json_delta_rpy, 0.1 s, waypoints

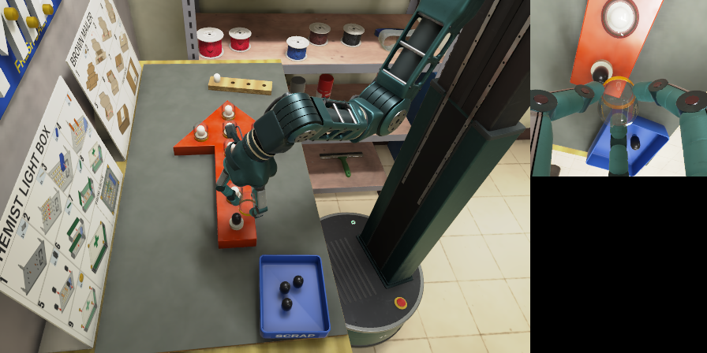R 519 97 122, 1 0 -100, -92 38 -1, 33, tips 0 -25 152, 21 12 152, -21 12 152. Base. Camera 678 545 751, -26 -60 -76, -94 33 6

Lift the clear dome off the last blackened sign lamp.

{"arm": {"position": {"x": -58.1, "y": 6.6, "z": -14.1}, "rotation": {"roll": 0.0, "pitch": 0.3, "yaw": 0.1}, "grip": 0.12, "thumb": {"thumb_x": 0.0, "thumb_y": 15.1, "thumb_z": -6.6}, "index": {"index_x": -19.0, "index_y": -11.5, "index_z": -10.0}, "middle": {"middle_x": 20.0, "middle_y": -11.5, "middle_z": -10.0}}}
